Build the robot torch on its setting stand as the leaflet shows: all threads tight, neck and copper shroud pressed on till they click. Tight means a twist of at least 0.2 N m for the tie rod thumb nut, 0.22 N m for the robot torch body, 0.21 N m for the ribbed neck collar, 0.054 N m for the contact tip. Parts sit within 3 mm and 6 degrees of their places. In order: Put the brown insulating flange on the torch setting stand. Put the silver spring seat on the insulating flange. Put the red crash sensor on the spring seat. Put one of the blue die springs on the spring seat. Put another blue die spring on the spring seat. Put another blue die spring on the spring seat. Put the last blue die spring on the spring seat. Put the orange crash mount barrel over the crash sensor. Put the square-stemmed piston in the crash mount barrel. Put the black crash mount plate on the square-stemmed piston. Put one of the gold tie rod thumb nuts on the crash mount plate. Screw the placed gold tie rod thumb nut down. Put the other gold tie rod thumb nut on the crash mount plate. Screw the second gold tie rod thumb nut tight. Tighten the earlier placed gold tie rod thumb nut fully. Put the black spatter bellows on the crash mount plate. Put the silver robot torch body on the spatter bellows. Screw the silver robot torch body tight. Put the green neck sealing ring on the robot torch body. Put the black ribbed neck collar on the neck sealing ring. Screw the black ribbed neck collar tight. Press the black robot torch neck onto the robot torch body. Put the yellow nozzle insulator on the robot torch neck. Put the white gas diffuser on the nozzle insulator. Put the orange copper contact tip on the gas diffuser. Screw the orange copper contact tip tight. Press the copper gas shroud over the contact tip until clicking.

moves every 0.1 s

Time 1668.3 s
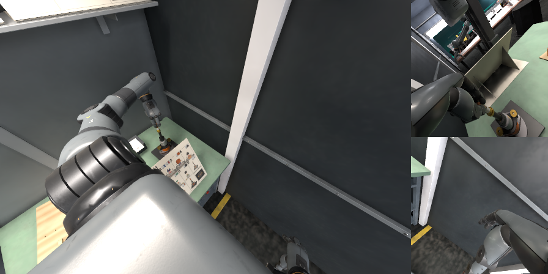C551 R576678242500600500564500576096t517487622i529606623m506607625r482607621e520602150 L429643385502600496441505581001t517463623i524446625m506445624r486457556e420575325 E540552

hold
hold
Lt500497499i500502499m500501499
Lt500500499i500500499m500501500r500500499
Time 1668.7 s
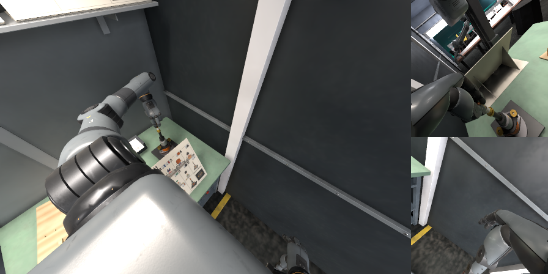C551 R576678242500600500564500576096t517487622i529606623m506607625r482607621e520602150 L429643386503600496441504581002t516463624i524445625m506445624r486457557e420575325 E540552

Lt500501500i500499500m500499500
Lt500502500i500498500m500498500
L500499499t500502500i500498500m500497500
Lt500503500i500497500m500497500
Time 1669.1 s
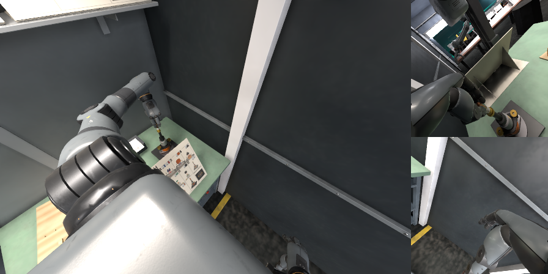C551 R576678242500600500564500576096t517487622i529606623m506607625r482607621e520602150 L429642386503600496441504581007t516466623i524443625m506442625r486457556e419575325 E540552

Lt500504500i501493500m500494500r500501504
Lr500501505
Lm500497500r500500506
Li500499500r500501505
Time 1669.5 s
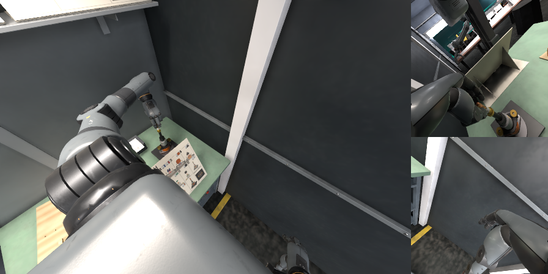C551 R576678242500600500564500576096t517487622i529606623m506607625r482607621e520602150 L429642385503600496441504581016t516469623i525437625m506437624r487458562e419575325 E540552

L500500500500493500500r500501505
L500500499500480500500
L500499498500467500500r500501502e474495479
L500499498501459500500t501500500
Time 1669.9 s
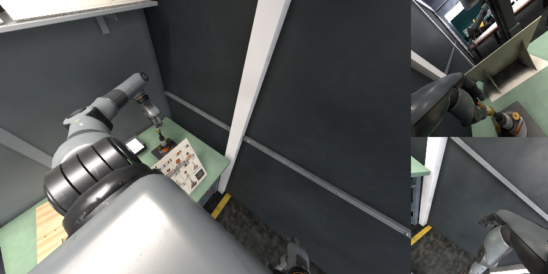C551 R576678242500600500564500576096t517487622i529606623m506607625r482607621e520602150 L429642385503600498417504555016t516469623i525437625m506437624r487460566e413574320 E540552

L500499498501455499500
L500499499501454499500
L501499499500454499500
L502500499500453499500e473491458
